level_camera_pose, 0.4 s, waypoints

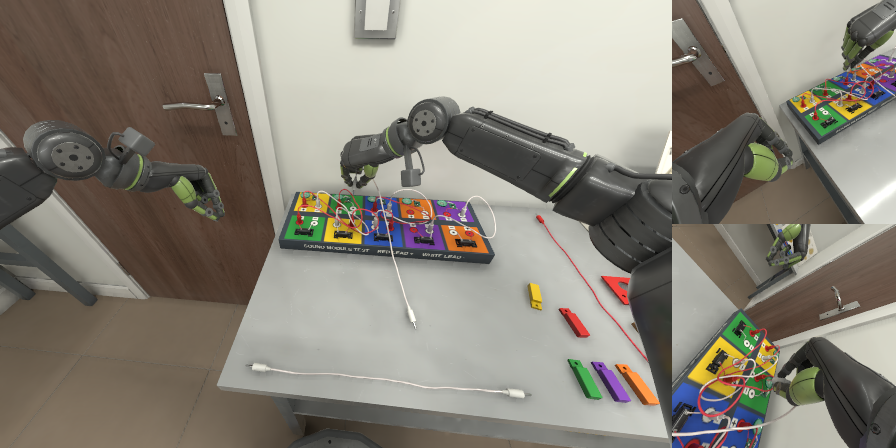R 45 320 496, -4 92 40, -98 -12 18, 0, tips 15 37 125, 16 57 126, 7 45 63, -10 43 56, -22 41 51. L -239 323 390, 38 92 -9, -24 1 -97, 0, tips 14 -41 124, 18 -52 126, 7 -44 69, -10 -41 61, -21 -40 55. Base. Head 6 42. Camera 466, 0 67 74, 100 0 0
R511580374496592540402488518000t500500500i500500500m500500500r500500500l500500500 L440581348538592491476501403000t500500500i500500500m500500500r500500500l500500500 B500500500 E500500

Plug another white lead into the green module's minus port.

R512594384494584554401499490000t501517494i503483493l501499501 L440581347538592491476501403000t501495499i499503499r500500501l500500502
